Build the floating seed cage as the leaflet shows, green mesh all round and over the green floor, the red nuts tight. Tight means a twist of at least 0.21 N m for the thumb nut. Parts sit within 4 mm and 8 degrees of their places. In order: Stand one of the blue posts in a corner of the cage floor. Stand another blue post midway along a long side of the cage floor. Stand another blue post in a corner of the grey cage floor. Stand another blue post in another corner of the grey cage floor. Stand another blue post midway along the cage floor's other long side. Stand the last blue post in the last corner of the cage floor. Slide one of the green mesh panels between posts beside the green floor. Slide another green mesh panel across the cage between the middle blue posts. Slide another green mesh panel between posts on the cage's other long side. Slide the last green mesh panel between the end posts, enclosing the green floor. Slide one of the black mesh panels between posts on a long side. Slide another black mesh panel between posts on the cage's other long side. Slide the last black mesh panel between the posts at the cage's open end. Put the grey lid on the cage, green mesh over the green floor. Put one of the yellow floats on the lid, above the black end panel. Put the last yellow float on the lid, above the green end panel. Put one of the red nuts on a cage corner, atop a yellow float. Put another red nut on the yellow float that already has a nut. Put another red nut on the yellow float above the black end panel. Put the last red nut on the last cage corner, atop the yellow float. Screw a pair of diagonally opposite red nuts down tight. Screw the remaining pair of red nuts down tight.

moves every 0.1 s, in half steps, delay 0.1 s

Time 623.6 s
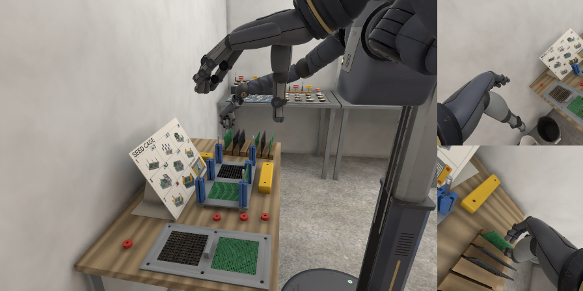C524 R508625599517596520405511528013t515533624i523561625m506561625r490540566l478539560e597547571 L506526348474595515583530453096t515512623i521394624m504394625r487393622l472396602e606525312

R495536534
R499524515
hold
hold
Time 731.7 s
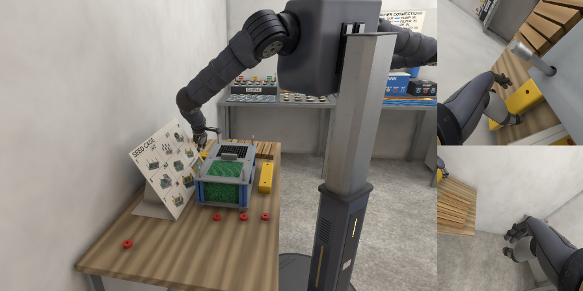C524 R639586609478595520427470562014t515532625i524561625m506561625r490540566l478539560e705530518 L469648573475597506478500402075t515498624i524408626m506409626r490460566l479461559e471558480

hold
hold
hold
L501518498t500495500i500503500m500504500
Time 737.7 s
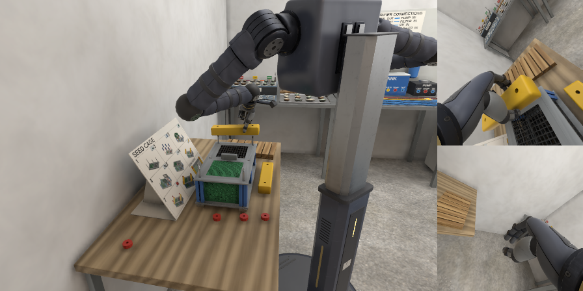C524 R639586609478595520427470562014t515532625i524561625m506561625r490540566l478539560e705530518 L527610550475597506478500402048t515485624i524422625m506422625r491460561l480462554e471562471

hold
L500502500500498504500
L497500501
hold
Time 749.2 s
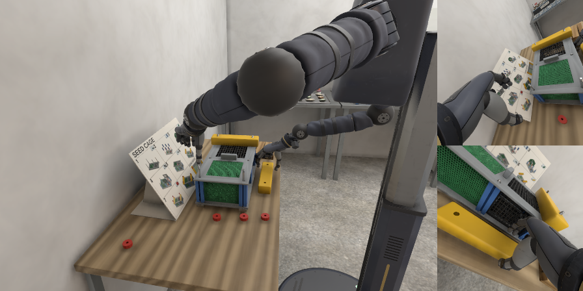C524 R551653529483599504404483523066t515506624i524587625m506587625r490540566l478539560e656584505 L476592445493597523531524408074t515498624i524409625m506409625r490459566l478461559e516520345

R500522500t500505500i500495500m500495500
Rt500505500i500495500m500495500
Rt500504500i500495500m500495500
Rt500504500i500495500m500495500
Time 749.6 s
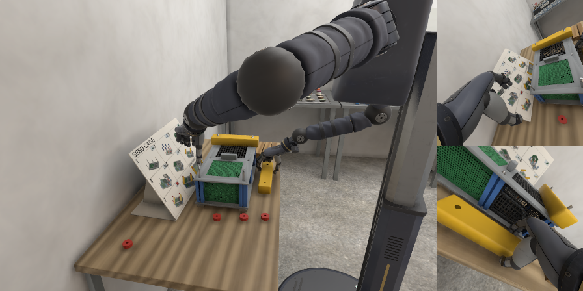C524 R551657529483599504404483523054t515512624i524581625m506581625r490540566l478539560e655584507 L476591446493597523531524408074t515498624i524409625m506409625r490459566l478461559e516520345

Rt500499500i500495500m500499500
Rt500506500i500498500m500498500
Rt501518498i499494499m500493498r500500497l501500498
Rt502529495i499489498m500488497
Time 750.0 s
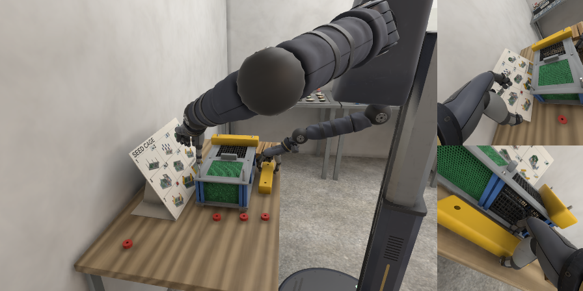C524 R551656529483599504404483523052t515512624i524579626m506579625r490540566l478539559e655584507 L476591446493597523531524408074t515498624i524409625m506409625r490459566l478461559e516520345

Rt502529494i499487498m500487497r500500497l501501497
Rt502530493i499484497m500485496r500500497
Rr500500497l501500498
Rr500500497l500500498
Rr500500497l500500498
Rl501498499
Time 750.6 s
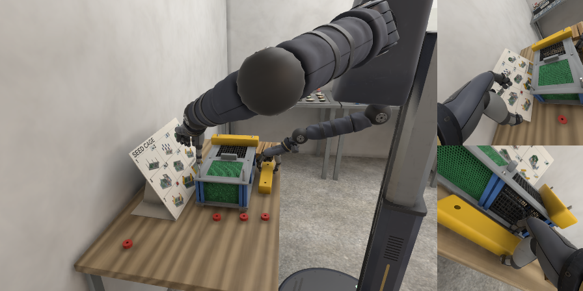C524 R551656529483599504404483523049t515515624i524578625m507579625r490540560l479540554e655584507 L476591446493597523531524408074t515498624i524409625m506409625r490459566l478461559e516520345

hold
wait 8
R500484500
R500464500
R501440502
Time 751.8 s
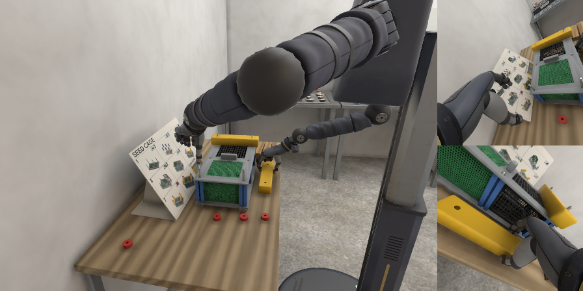C524 R551655529483599504404483523049t515515624i524578625m507578625r490540559l480538554e655584507 L476591446493597523531524408074t515498624i524409625m506409625r490459566l478461559e516520345

R501418502
R500404500
R500398500
R500398500
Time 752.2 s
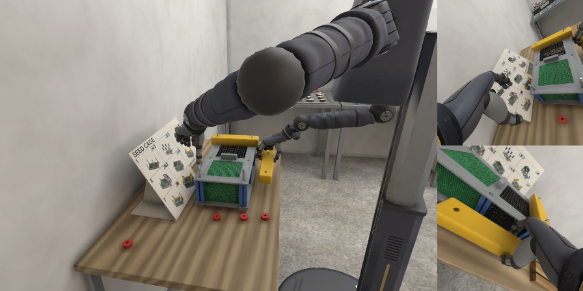C524 R551639529483598504404483523049t515514624i524578625m507578625r490540559l480538554e659582507 L476591446493597523531524408074t515498624i524409625m506409625r490459566l478461559e516520345

R500400500
R500408500
R500418500
R500442500
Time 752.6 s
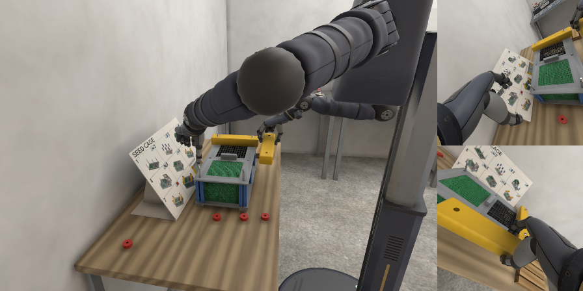C524 R551617529483598504404483523049t515514624i524578625m507578625r490540559l480538554e661581509 L476591446493597523531524408074t515498624i524409625m506409625r490459566l478461559e516520345

R500464500
R498484501
hold
R500500500
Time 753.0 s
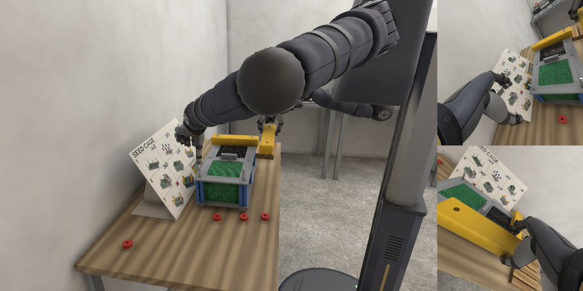C524 R551608529483599504404483523049t515514624i524578625m507578625r490540559l480538554e659582511 L476591446493597523531524408074t515498624i524409625m506409625r490459566l478461559e516520345

hold
B500500501
B500500510
B500500527
R499498498 L501500497 B500500546
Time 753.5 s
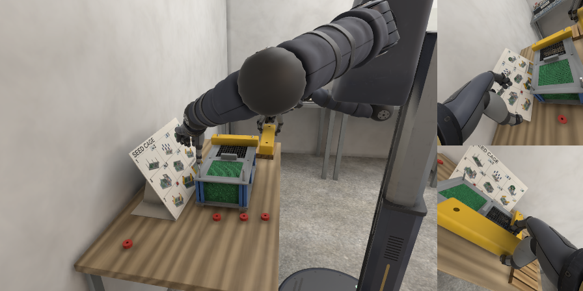C524 R550608528483599504404483522049t515514624i524578625m507578625r490540559l480538554e659582511 L476591444493597523532524408074t515498624i524409625m506409625r490459566l478461559e517520344

B500500557
L499500494 B500500560
B500500556
R500500500 B500500545
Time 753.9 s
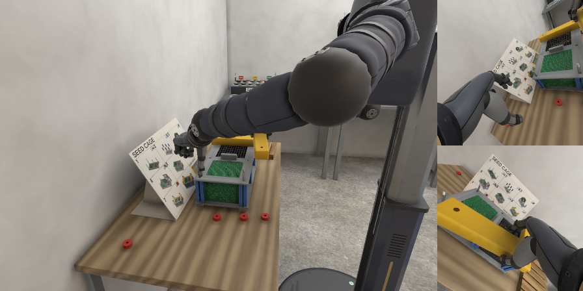C524 R537608517483599501402483507049t515514624i524578625m507578625r490540559l480538554e647582517 L478592422489597521546524415074t515498624i524409625m506409625r490459566l478461559e534520330

R501500502 B500500528
R501500504 L501500506
L499500506
hold
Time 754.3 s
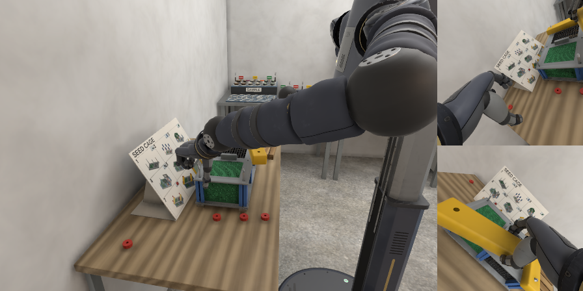C524 R531608509483599500402483497049t515514624i524578625m507578625r490540559l480538554e640582520 L481592409487597520554524419074t515498624i524409625m506409625r490459566l478461559e545520322

hold
hold
hold
R495480495500496500500
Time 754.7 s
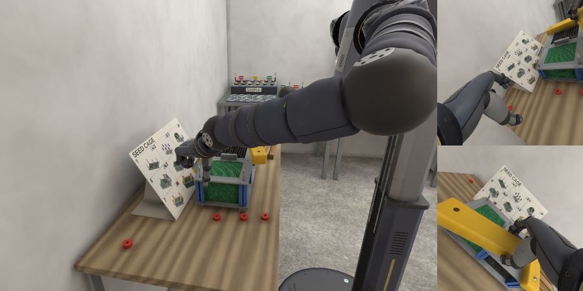C524 R531608509483599500402483498049t515514624i524578625m507578625r490540559l480538554e641582520 L480592410487597520554524419074t515498624i524409625m506409625r490459566l478461559e544520323

R488464490500492500500
R473466481500482500500
R461474472500472500500
R456484467498466500500
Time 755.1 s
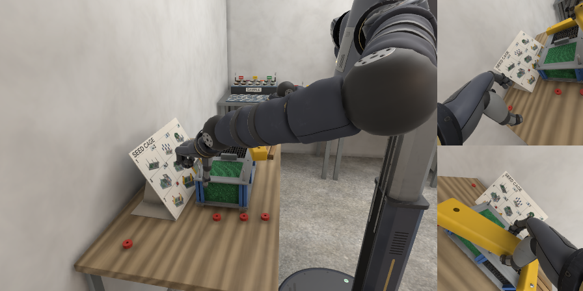C524 R528602507483598499402483490049t515514624i524578625m507578625r490540559l480538554e635583523 L480591410487597520554524419074t515498624i524409625m506409625r490459566l478461559e544520323

R456494467498464498500
R456498469500462500500
R456498467500462500500
R456498467498464500500
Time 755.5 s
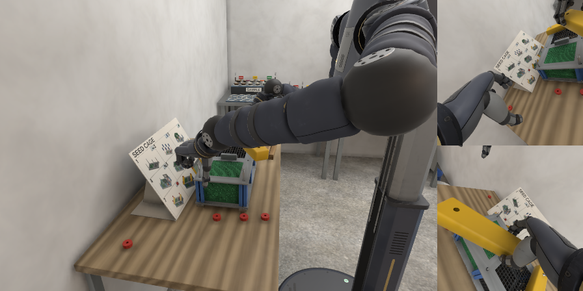C524 R518601499484599494408483464049t515514624i524578625m507578625r490540559l480538554e620583533 L480592410487597520554524419074t515498624i524409625m506409625r490459566l478461559e544520323

R456500467498464500500
R456500467498462500500
R456498467498462500500e427490504
R456500467500464500500
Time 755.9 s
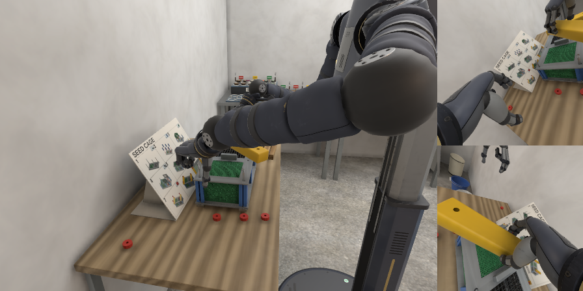C524 R509601492487599490422483440049t515514624i524578625m507578625r490540559l480538554e604581538 L480592410487597520554524419074t515498624i524409625m506409625r490459566l478461559e544520323

R455500465500464500500
R455502465498462500500
R455504465498462500500
R456506467500464500500
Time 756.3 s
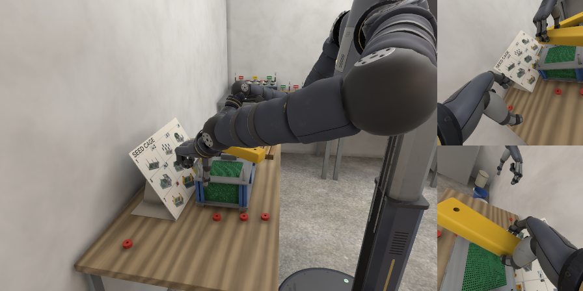C524 R499601484490599486442483420049t515514624i524578625m507578625r490540559l480538554e587578537 L480592410487597520554524419074t515498624i524409625m506409625r490459566l478461559e544520323

R456508467500464500500
R456514467498464500500
R458522468498466500500
R468534474500476500500
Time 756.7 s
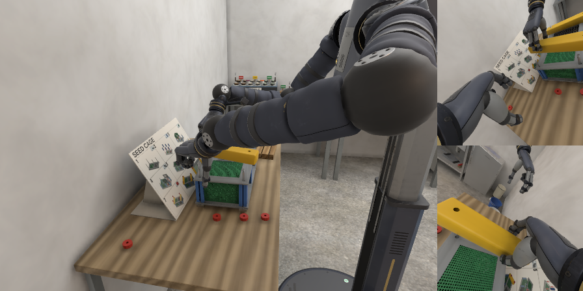C524 R489603477494598484467483407049t515514624i524578625m507578625r490540559l480538554e571572531 L480592410487597520554524419074t515498624i524409625m506409625r490459566l478461559e544520323

R478538482500486502500
R490524492
hold
R502498502500500500500
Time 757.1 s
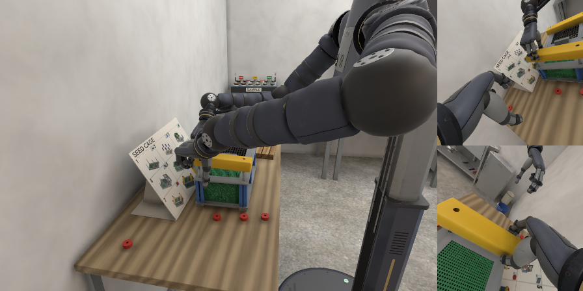C524 R484610472496598483479482404049t515514624i524578625m507578625r490540559l480538554e563570526 L480592410487597520554524419074t515498624i524409625m506409625r490459566l478461559e544520323

hold
R500500500
hold
hold
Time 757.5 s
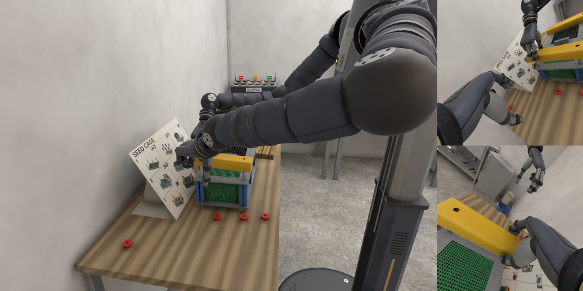C524 R484610473496598483479482404049t515514624i524578625m507578625r490540559l480538554e563570526 L480592410487597520554524419074t515498624i524409625m506409625r490459566l478461559e544520323

hold
R498502500500500492500
R494506501501500487500
R494504501502500491500
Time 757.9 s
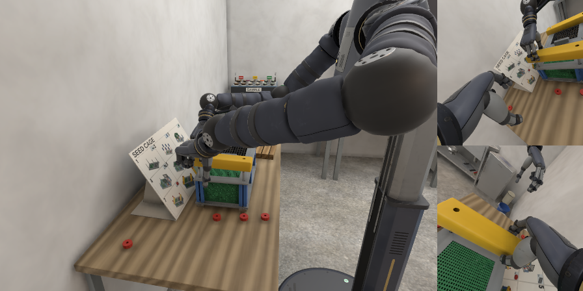C524 R484611473500599483478483404049t515514624i524578625m507578625r490540559l480538554e562569525 L480591410487597520554524419074t515498624i524409625m506409625r490459566l478461559e544520323

R500502500501500496500
hold
hold
hold
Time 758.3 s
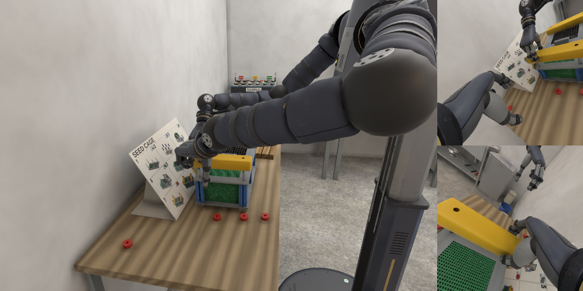C524 R483611473502599484478485404049t515514624i524578625m507578625r490540559l480538554e560568524 L480592410487597520554524419074t515498624i524409625m506409625r490459566l478461559e544520323

hold
hold
hold
hold
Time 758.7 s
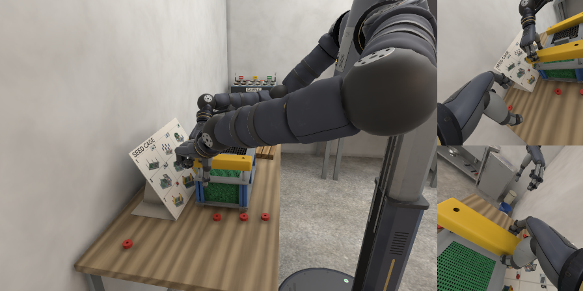C524 R483611473502599484478485404049t515514624i524578625m507578625r490540559l480538554e560568524 L480592410487597520554524419074t515498624i524409625m506409625r490459566l478461559e544520323

hold
R500502500
R500504500
R500506500
R500508500
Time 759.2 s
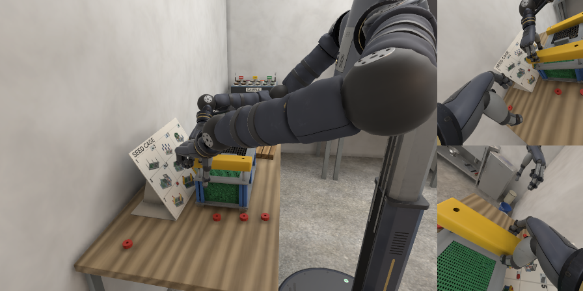C524 R483612473502599484478485404049t515514624i524578625m507578625r490540559l480538554e560568524 L480592410487597520554524419074t515498624i524409625m506409625r490459566l478461559e544520323

R502508500
R502508500
R500508500
R500504500
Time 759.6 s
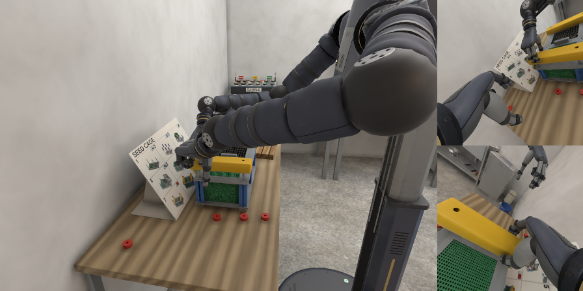C524 R483614473502599484478485404049t515514624i524578625m507578625r490540559l480538554e560568523 L480592410487597520554524419074t515498624i524409625m506409625r490459566l478461559e544520323

hold
hold
R500516502
R500534502
R500542500498500500500
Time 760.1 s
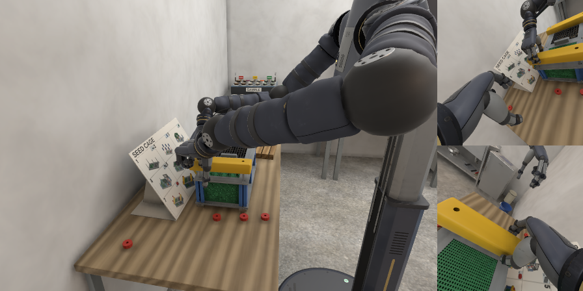C524 R483616473502599484478485404049t515514624i524578625m507578625r490540559l480538554e560568523 L480592410487597520554524419074t515498624i524409625m506409625r490459566l478461559e544520323

R500540500
R500532500
R502520500
R502510500
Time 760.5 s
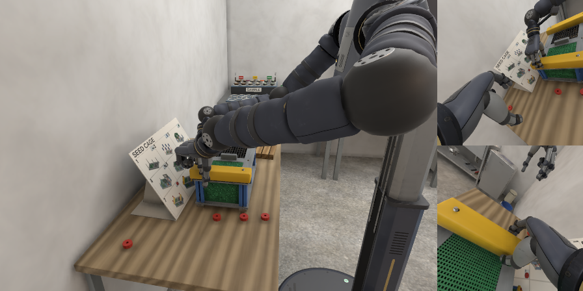C524 R483625473502599483478484404049t515514624i524578625m507578625r490540559l480538554e560569520 L480592410487597520554524419074t515498624i524409625m506409625r490459566l478461559e544520323

hold
hold
hold
R500504502t501515498i499492499m500492499 L506512509t500492500i500508500m500508500
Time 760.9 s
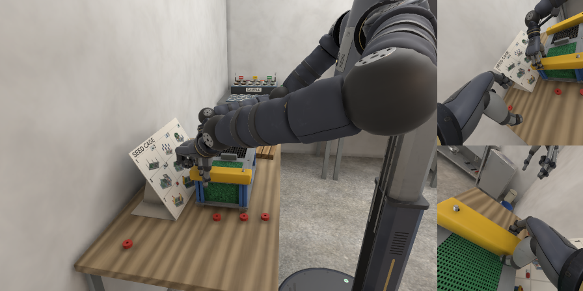C524 R483625472502599483478484404049t515514624i524578625m507578625r490540559l480538554e560569520 L480591410487597520554524419074t515498624i524409625m506409625r490459566l478461559e544520323

R500502502t500501500i500500501m500499500 L516526519500498500500t500488500i500512500m500512500
Rt500499500i500502500m500501500 L525540529498494498500t500499500i499500500m501500500e496536511
R500500502t500498500i500503500m500503500 L530548534495490497500t501492500i499503500m500503499r500500499l501500499e501554514
R503494503t500497500i500503500m500504500 L535558539495486495500t500497500i500503500m500504500r500500501l501500500
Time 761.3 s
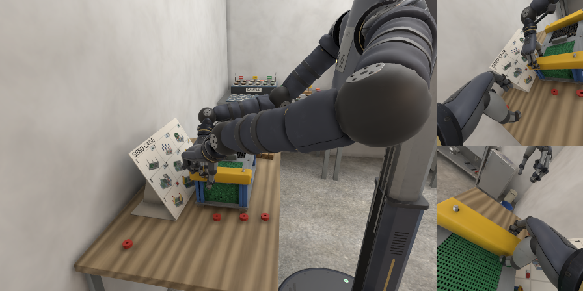C524 R483625472502599483478484404053t515512624i524580626m507580625r490540559l480538554e560569520 L484598414488597518556522420061t515491625i524415626m506415626r490459566l478461559e544524324

R506478507t500492500i500507500m500508500r500500502l500500501 L541568548493482495500i500504500m500505500
R512460518498504500500t500489500i500510500m500510500l500500502 L547576555491478496500t500496500i500502500r500500501
R527446539498510500500t500492500r500501504l500501504 L547578557490476494500t501484498i500507499m500507498r500500497l500500498
R542446562498518500500t500497500r500501504 L547578557492476493500t500498500i500501500m500502500r499500500l499500500
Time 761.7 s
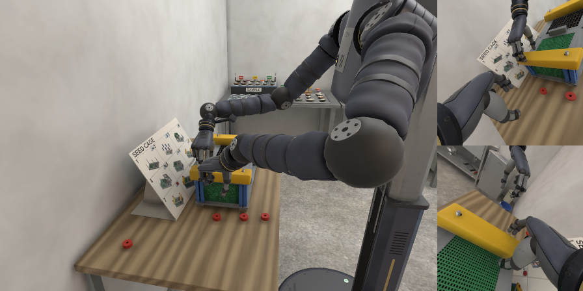C524 R485619475501598482476483404071t515503625i524589626m507590625r490540561l479538556e562570523 L494614425490599511568515428050t515485625i523420626m506420625r490459566l479461559e545541330

R555458580498526502500l500501503 L549580557492476493500t500504500m500499500r500500501l500500501
R560470587497532503500r500500502 L551580556492476493500
R561474589496534501500r500500502 L549580557492476492500t500504500
R561476589496534501500 L547580555492478492500e527572574
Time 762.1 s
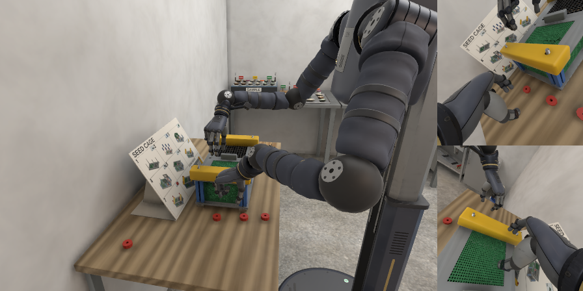C524 R497610493496598481457481412075t514502625i524591626m507592625r491540565l479539559e580574538 L505632437495600504581507441049t515485624i523421626m506421625r490459566l479461560e550562343

R560478587498534502500 L544582552494480493500e527562574
R560478587498534502500 L541576546497482495500e529550567
R560478587498532502500 L532562534497490497500e526534552
R560478587498532502500e601480531 L518542518498496498500
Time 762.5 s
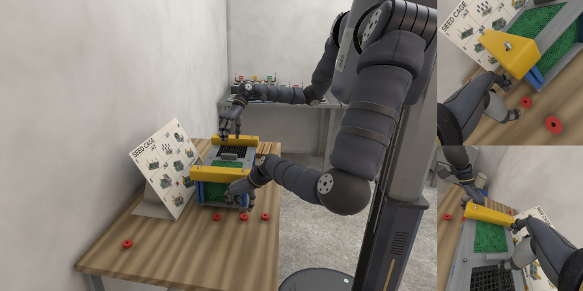C524 R510605512489598481436479426075t514502625i524591626m507592625r491540566l479539559e603574550 L514649447500600500589500454050t515485624i523421626m506421625r490459566l479461560e556576359

R560476585499534504500e599478523 L508520507
R560476585499534504500e598472517
R560478585498534502500e594470510
R560478585500534502500e588470501
